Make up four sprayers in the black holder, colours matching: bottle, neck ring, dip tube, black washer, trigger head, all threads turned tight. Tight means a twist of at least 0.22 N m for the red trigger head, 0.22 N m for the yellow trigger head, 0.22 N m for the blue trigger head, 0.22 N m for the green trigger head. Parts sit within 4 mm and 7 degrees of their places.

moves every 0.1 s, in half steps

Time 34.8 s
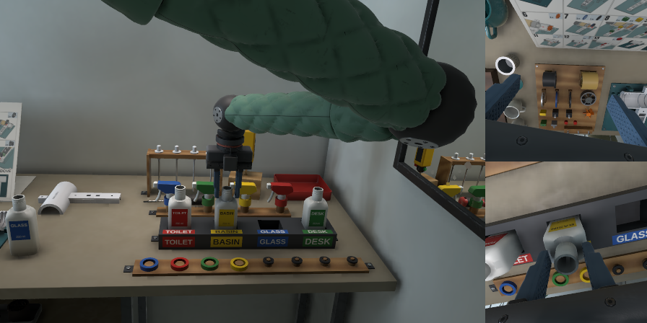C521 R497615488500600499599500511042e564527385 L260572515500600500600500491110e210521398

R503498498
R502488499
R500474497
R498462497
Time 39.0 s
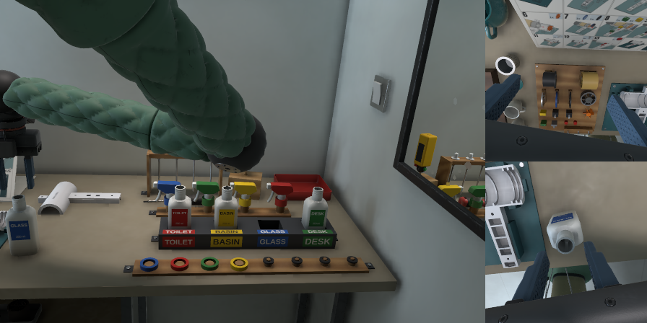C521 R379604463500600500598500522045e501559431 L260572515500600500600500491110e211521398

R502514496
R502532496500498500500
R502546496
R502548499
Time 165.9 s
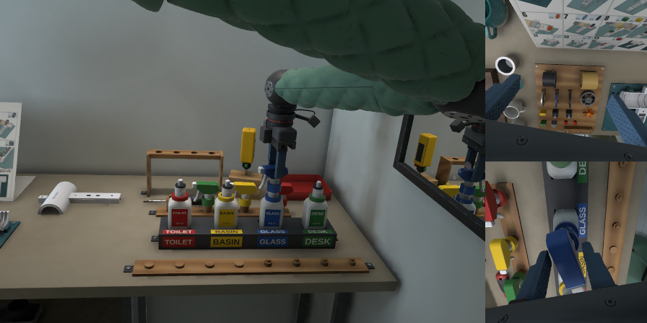C521 R527598491500600500528500404040e572515376 L260572515500600500600500491110e211521398

R500448497500464500500
R499456498500432500500e502480513
R499482498500408500500
R502494499500394500500
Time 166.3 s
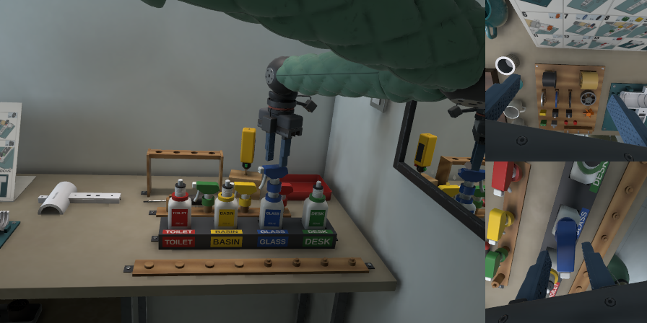C521 R527591491501600500569500427040e574510376 L260572515500600500600500491110e211521398

R502498499498392501500
R502498499498394501500
R500498497500394500500
R500496497500394500500e496494515
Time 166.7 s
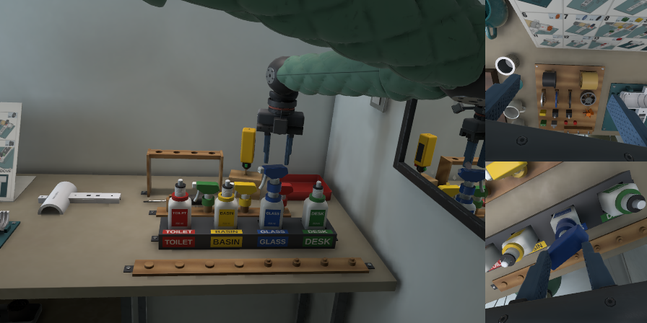C521 R527591491500600500600500490040e574509376 L260572515500600500600500491110e211521398

R500496497500394500500
R500496497501394502500
R500498497500394500500
R502496499500394500500
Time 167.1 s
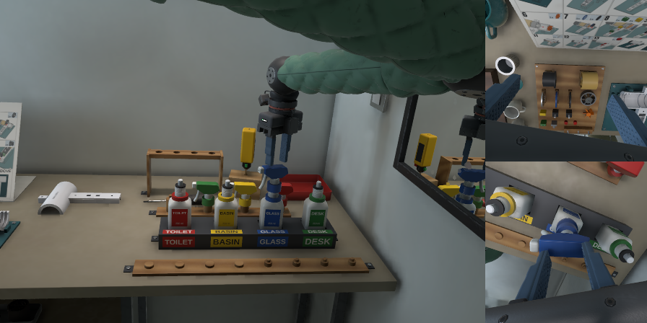C521 R527591491500600500576500565040e574507376 L260572515500600500600500491110e211521398

R499498498500392500500e496496518
R500500497500392500500
R500504497500398500500
R499526498500424500500
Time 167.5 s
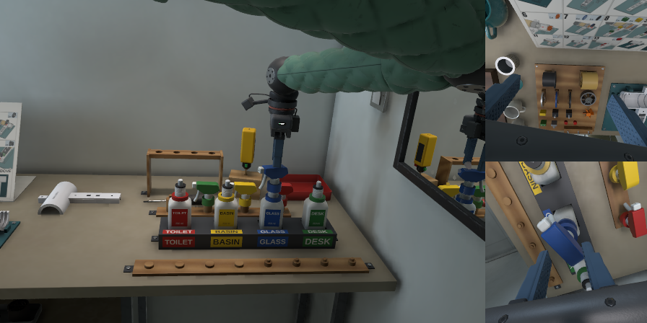C521 R527591491500600499505501600040e574506377 L260572515500600500600500491110e211521398

R499546498501450502500
R500536497501476502500
R500512497502492499500
R500500497502498499500
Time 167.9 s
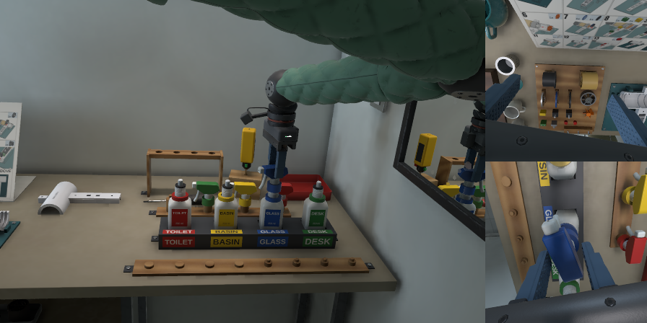C521 R527598491500600500473500596040e574508378 L260572515500600500600500491110e211521398

hold
hold
hold
R500498497500524500460
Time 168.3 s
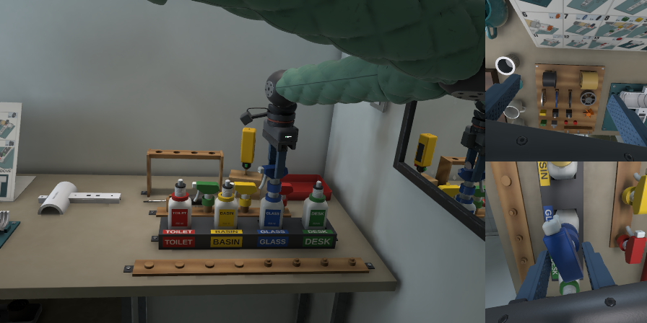C521 R527598491500600500472500596040e574508378 L260572515500600500600500491110e210521398

R500498497500554500500
R500498497500580500500e493508515
R500498497500598500500
R499496498500608500500
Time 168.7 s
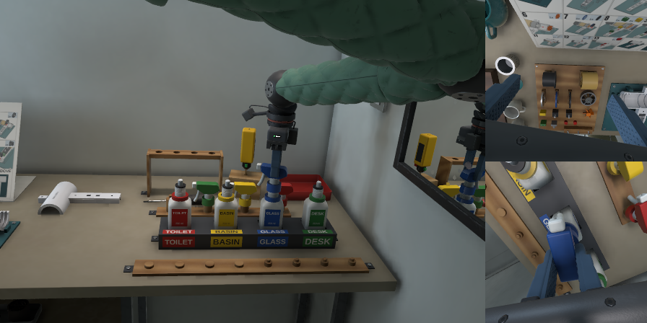C521 R527599491500600500529500596023e574509378 L260572515500600500600500491110e211521398

R500498497500608500500
R500498497500610500500
R500498497500610500500e492512513
R499498498498612501500
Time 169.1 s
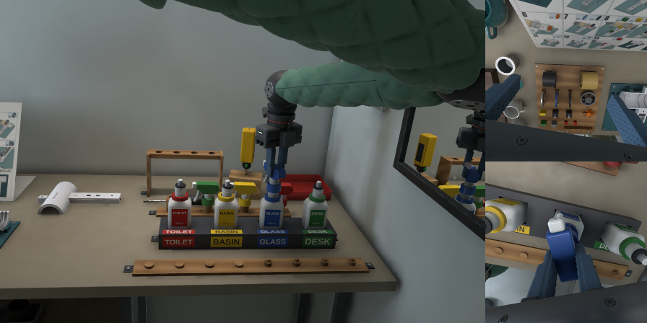C521 R527599491500600501590499543023e573511377 L260572515500600500600500491110e210521398

R500498497498610501500
R500498497500610500500
R500498497500610500500
R500498497500612500500e491516512
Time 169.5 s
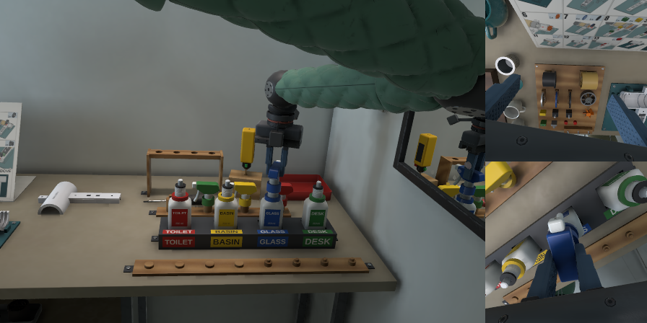C521 R527599491500600500596500473023e573513376 L260572515500600500600500491110e210521398

R500498497500612500500
R500498497500608500500
R500498497500600500517e492512513
R500496497500566500500
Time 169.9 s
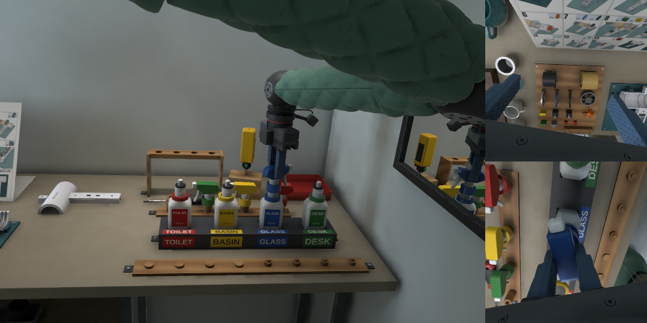C521 R527599491501600500545500411023e572515376 L260572515500600500600500491110e211521398

hold
hold
R500494497501498502500
R500470497501484502500
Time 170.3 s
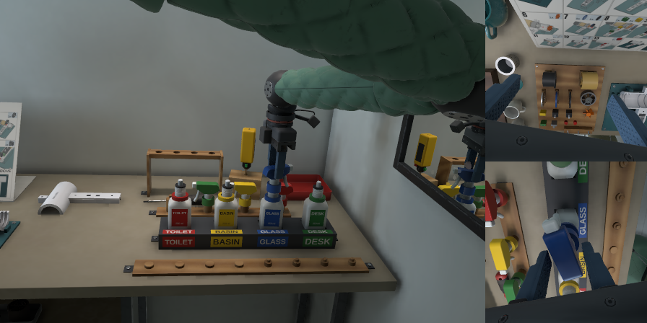C521 R527599491500600500528500404040e572514376 L260572515500600500600500491110e211521398

R500448497500464500500
R499458498500434500500
R499480498500406500500
R500494497500394500500
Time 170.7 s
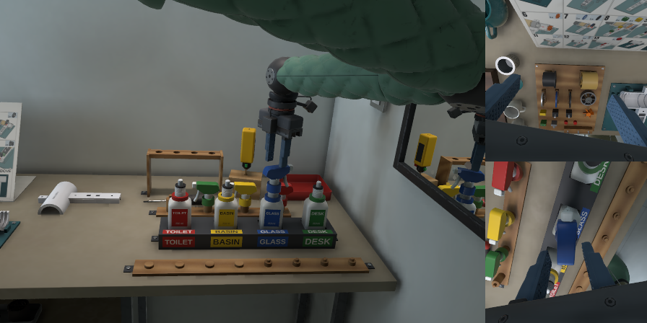C521 R527591491500600500569500428040e574511375 L260572515500600500600500491110e211521398

R502498499500394500500e496496518
R502498499500394500500
R500498497500394500500
R500498497500392500500
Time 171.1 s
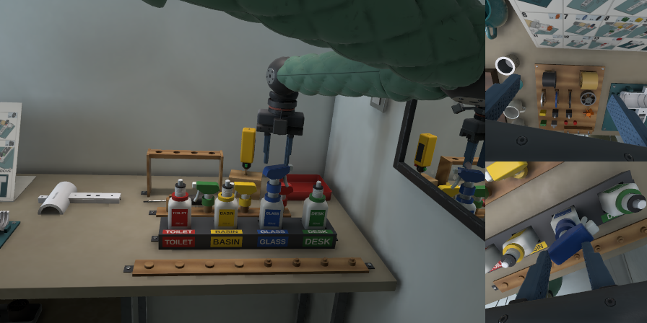C521 R527591491500600500600500500040e574509376 L260572515500600500600500491110e211521398

R500496497500392500500
R500496497500392500500e494498519
R500498497500392500500
R500498497502392499500
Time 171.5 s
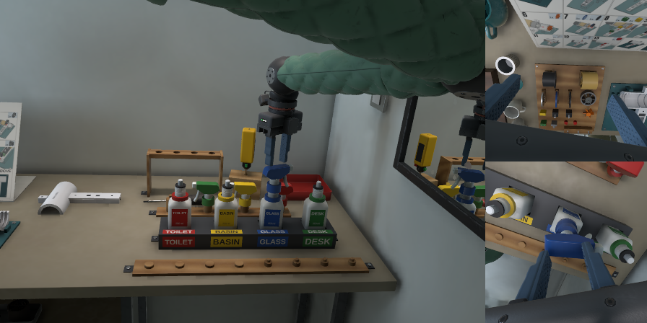C521 R527591491500600500569500572040e574508376 L260572515500600500600500491110e211521398

R500498497502392499500
R502498499500392500500e496494518
R502504499500396500500
R499526498500424500500
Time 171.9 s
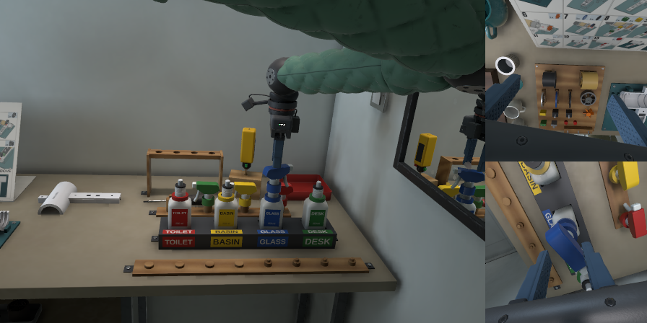C521 R527592491500600500496500600040e574506377 L260572515500600500600500491110e211521398

R498546497500452500500
R500536497500476500500
R502512499500496500460
R500500497500522500500
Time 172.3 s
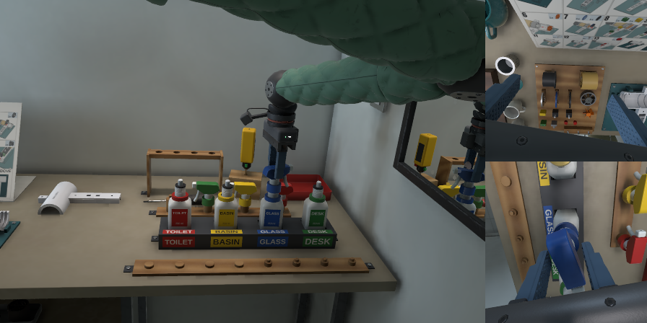C521 R527599492500600499474500597036e573508378 L260572515500600500600500491110e211521398

R499498496502550499500
R499498496502580499500
R500498497500600500500
R500498497500608500500e492512513
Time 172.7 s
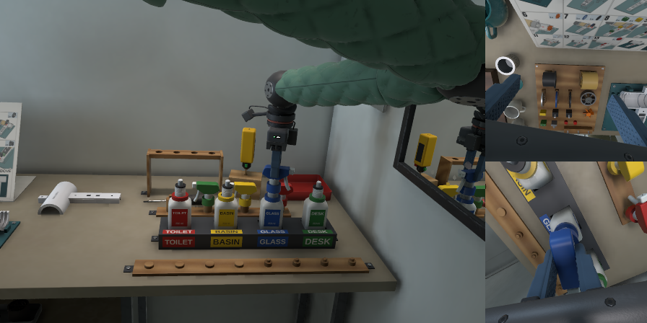C521 R527599491500600500528500596023e573510377 L260572515500600500600500491110e210521398

R499498498500610500500
R499498498500608500500
R500498497500610500500
R500498497501608502500e493514510
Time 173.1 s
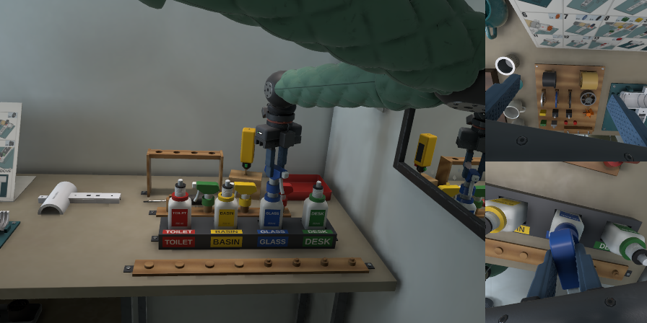C521 R527599491501600500585499553023e573512377 L260572515500600500600500491110e211521398

R500498497501612502500
R500498497498608501500
R500498497498608501500
R500498497500612500500e491516512
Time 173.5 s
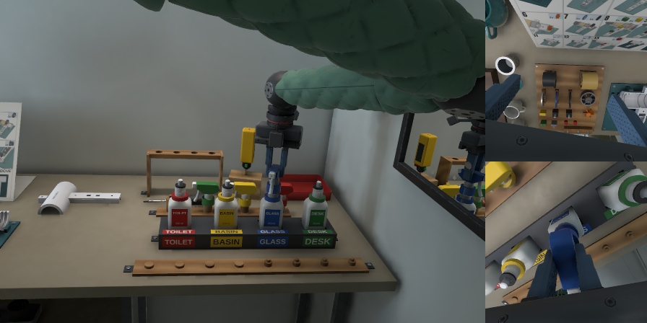C521 R527599491500600500593500464023e573514376 L260572515500600500600500491110e211521398

R500498497500612500500
R500498497500610500500
R500498497500604500517e491516512
R500498497500562500500
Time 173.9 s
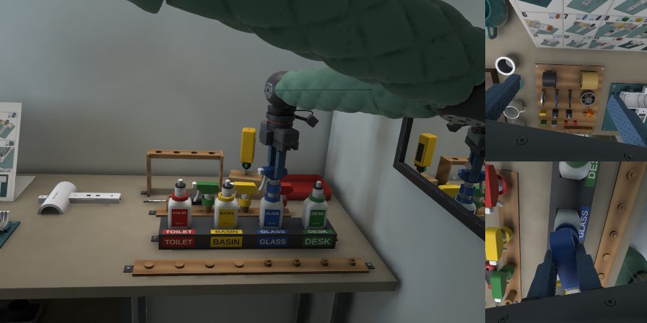C521 R527599491500600500536500407023e572516376 L260572515500600500600500491110e211521398

R500498497500520500500
hold
R500492497500498500500
R502468499500484500500
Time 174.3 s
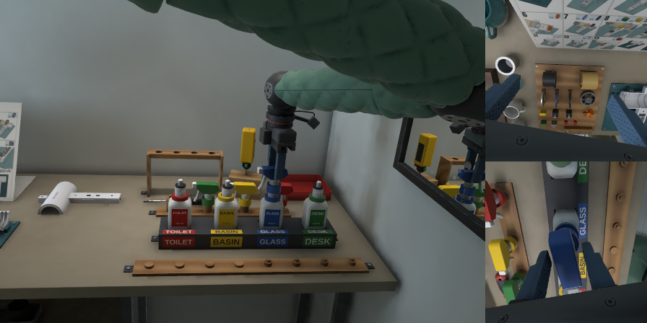C521 R527599491500600500528500404040e572516375 L260572515500600500600500491110e211521398

R502446499500464500500
R499458498500434500500
R498482497498406501500
R500496497498394501500
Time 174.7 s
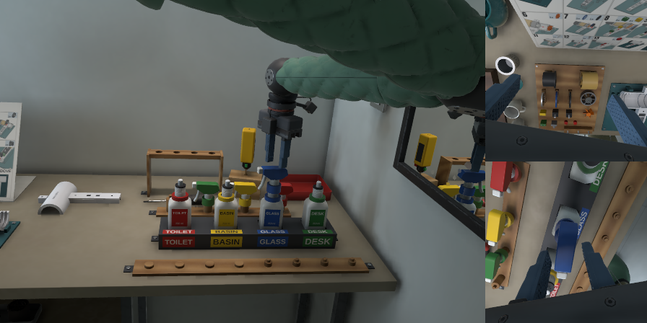C521 R527592491500600500561500421040e573512375 L260572515500600500600500491110e211521398

R502496499500392500500e497494517
R502498499500394500500
R500498497500394500500
R500498497500392500500
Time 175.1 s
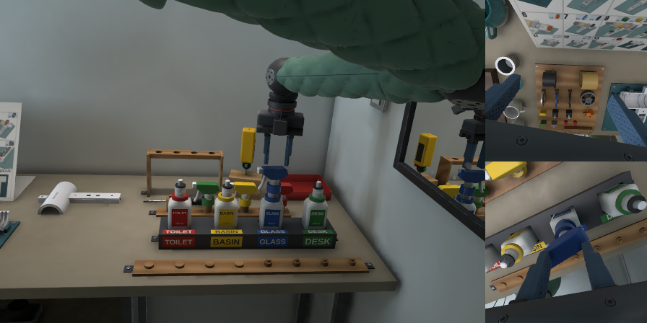C521 R527592491500600500600500501040e574510376 L260572515500600500600500491110e211521398

R500496497500394500500
R500496497500394500500e496496515
R500498497500396500500
R500498497500394500500
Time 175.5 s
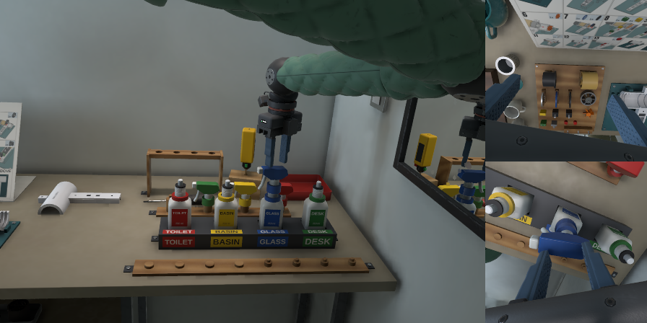C521 R527591491500600500569500573040e574508376 L260572515500600500600500491110e211521398

R500498497500394500500
R500498497500394500500e495498516
R500504497500398500500
R500526500500424500500
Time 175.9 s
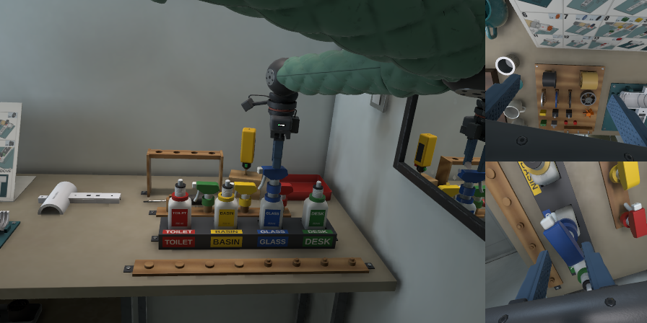C521 R527592491500600500496500600040e574507377 L260572515500600500600500491110e211521398

R499546498500450500500
R500534497500476500500
R500512497500492500500
R500500497501498502500
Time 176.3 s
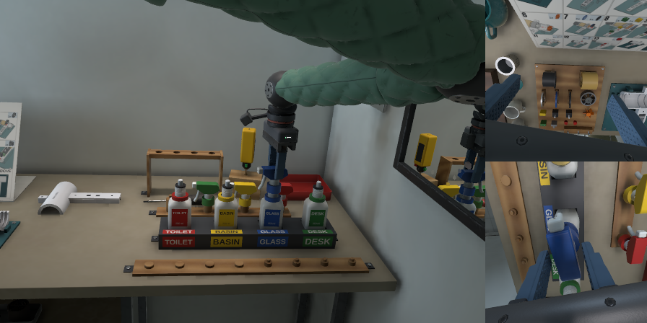C521 R527599491500600499473501596040e573509378 L260572515500600500600500491110e211521398

hold
hold
hold
R499498498500526500460
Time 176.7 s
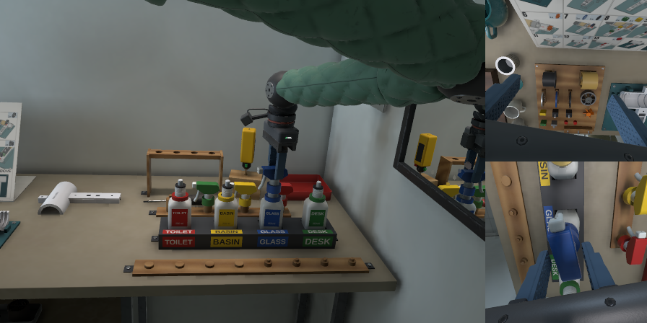C521 R527599491499600500472500596040e573509377 L260572515500600500600500491110e211521398

R499498498500554500500
R500498497500580500500e493508515
R500498497500598500500
R500498497500608500500
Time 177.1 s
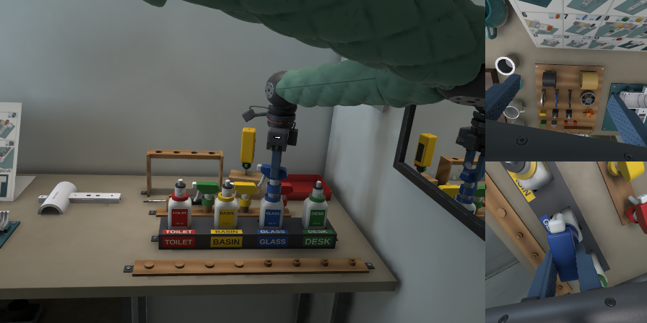C521 R527599491500600500519500598023e573510377 L260572515500600500600500491110e211521398

R500498497500610500500
R500498497500608500500
R500498497498610501500e491514514
R500498497498612501500
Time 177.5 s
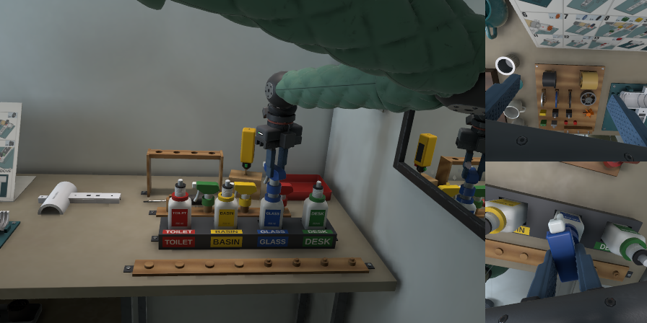C521 R527599491500600501590500543023e573512376 L260572515500600500600500491110e210521398

R500498497497610500500
R500500497497610500500
R500498497500610500500
R499498496500608500500e493514510
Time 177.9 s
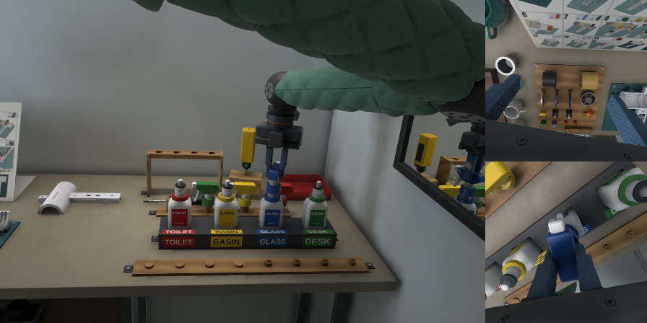C521 R527599491500600500592500462023e572515376 L260572515500600500600500491110e211521398

R500498497500608500500
R500498497498610501500
R500498497500604503517
R500498497501564502500
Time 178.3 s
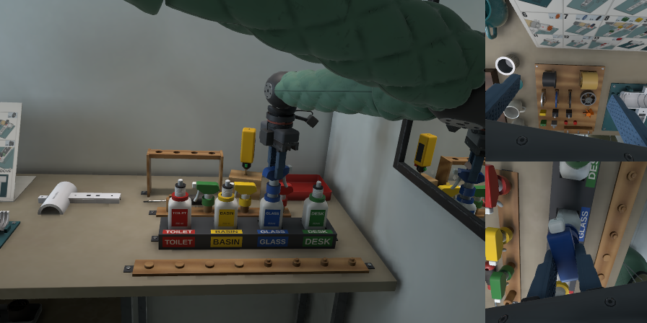C521 R527599491500600500536500407023e572517375 L260572515500600500600500491110e211521398

R498498497500522500500
hold
R500492497498496501500e496498515
R502470499500482500500
